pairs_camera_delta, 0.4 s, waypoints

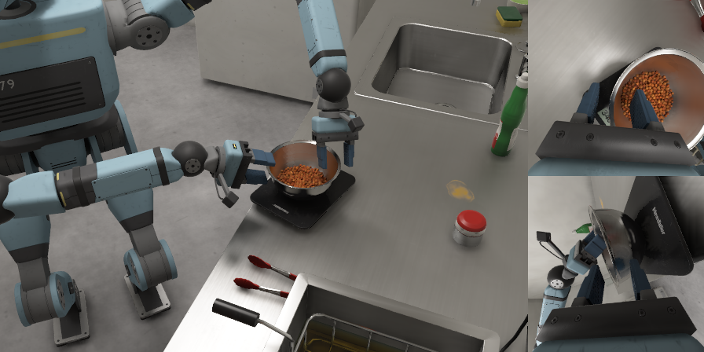R 1 -17 1295, 92 11 37, -32 75 58, 42. L 164 -33 1322, 5 98 20, -98 8 -15, 50. Camera 956, -1 -74 -67

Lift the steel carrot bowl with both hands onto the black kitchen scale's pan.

R: position x=-46 y=-18 z=-33 | L: position x=-6 y=-41 z=-43 rotation rx=+0.8 ry=-7.2 rz=-4.5
